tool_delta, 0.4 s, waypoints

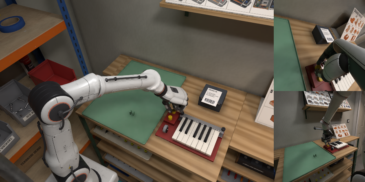R 118 855 686, -2 100 0, 97 2 22, 3, tips 17 49 176, 23 84 177, 9 64 89, -14 61 79, -31 59 72. Base. Camera 1801, -6 71 70, 100 9 0

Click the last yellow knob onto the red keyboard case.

R500501505500501500497t504518494i503482494m500499500r500500499l501500500 B500500500
